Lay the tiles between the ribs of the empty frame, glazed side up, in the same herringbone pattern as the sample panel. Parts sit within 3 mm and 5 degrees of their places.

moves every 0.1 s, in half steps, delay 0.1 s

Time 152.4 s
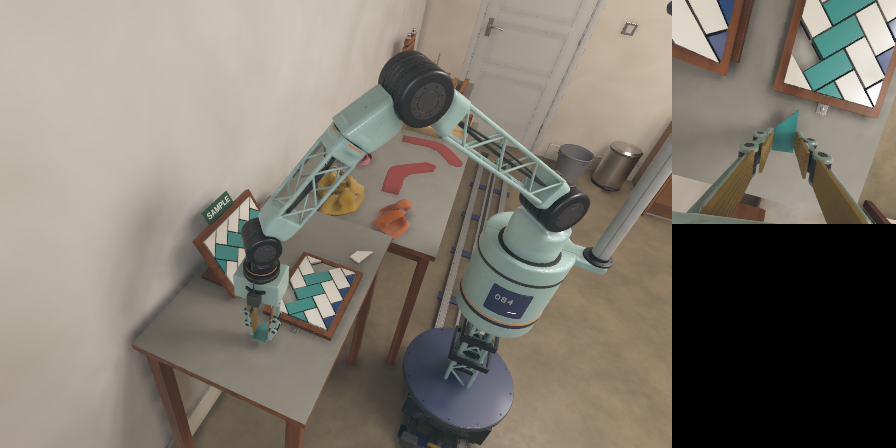C540 R474754430499600500596501474041e548582453

R563474617500542498500
R563484619500542496500
R563490619502542496500
R563494619502542496500
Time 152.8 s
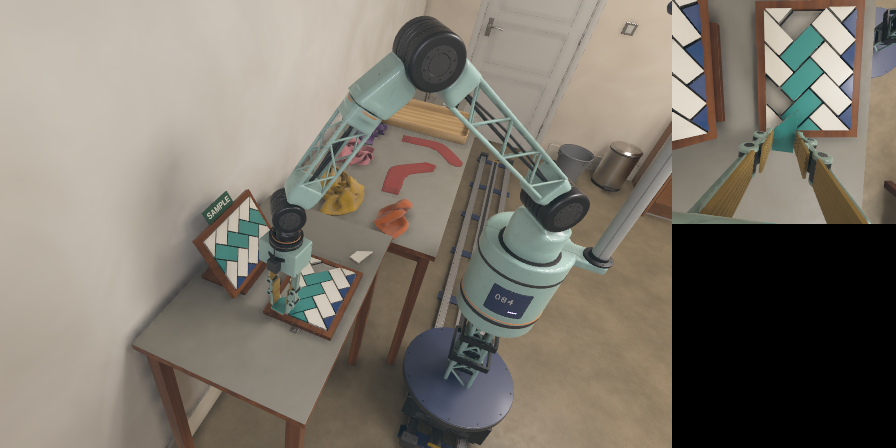C540 R486750454498600498585501447041e553569468

R565498619504542496500
R565504619504542496500
R565508619504544496500
R563512617502542496500
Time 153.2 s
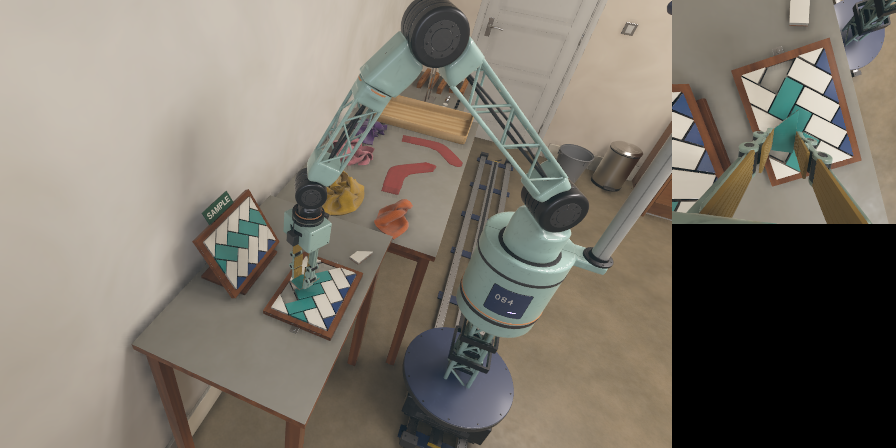C540 R500750478499600499565500424041e557562483

R559518607502538496500
R551526594504534496500
R535530564504524496500
R518526536504512498500
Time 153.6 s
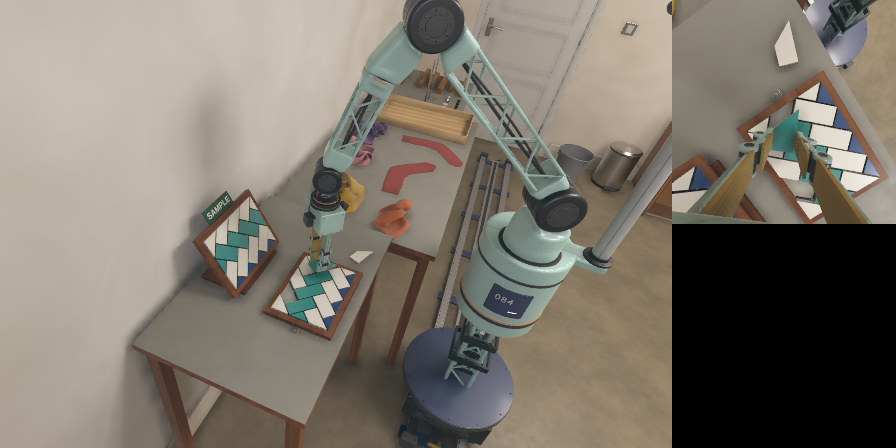C540 R511754499499600499542499409041e558560498

R506516514
hold
hold
hold
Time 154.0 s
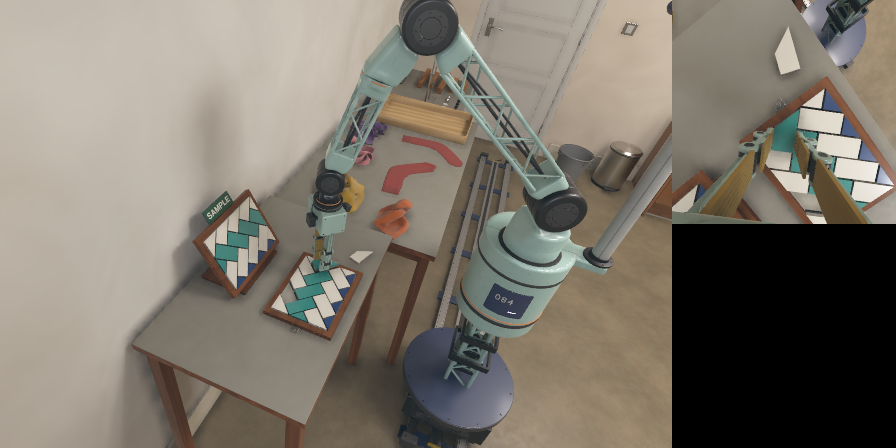C540 R512756502500600500540500408041e557562501

R500506500
R500512500
R500516500500502500500
R500512500
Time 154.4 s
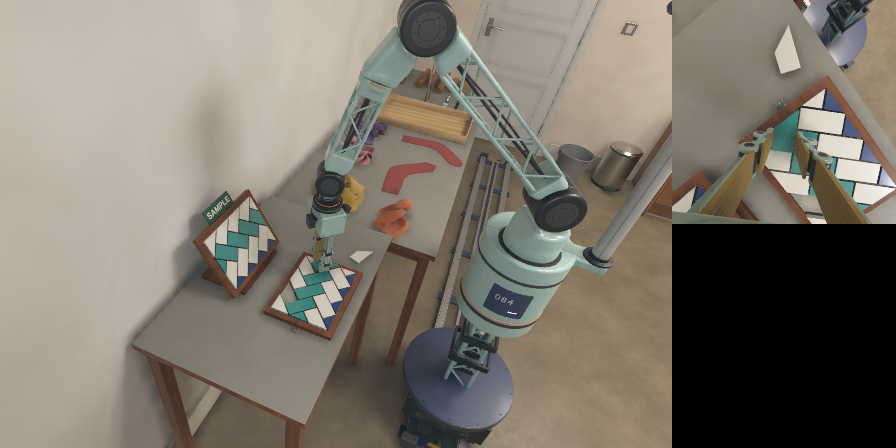C540 R512758502500600500540500408041e556563500

hold
hold
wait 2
R500500500500500500510
R500500500500500500507
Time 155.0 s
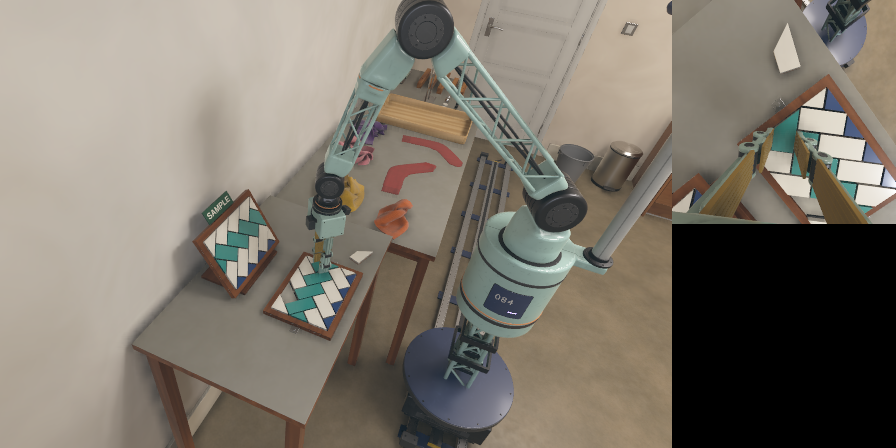C540 R512759502500600500539500408041e555564500

hold
hold
hold
hold
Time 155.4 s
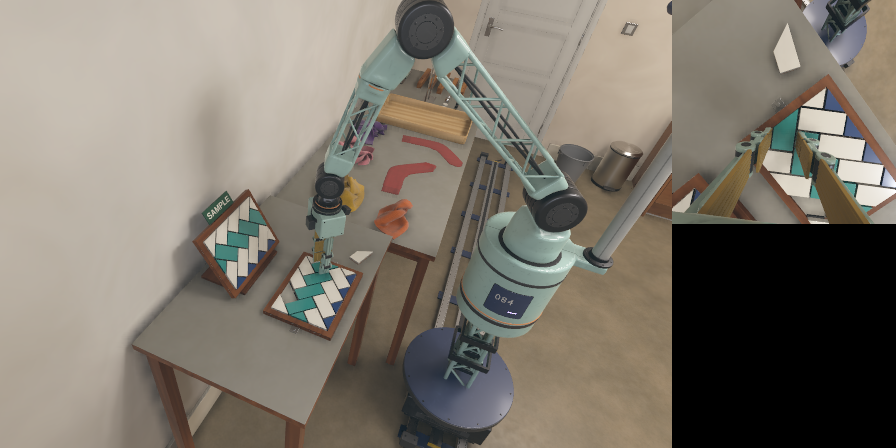C540 R512759502500600500539500408049e555564500

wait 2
R500486500
R502470502500498500504
R518466510500494500500
R536476520500486500500
R564486535500476500500
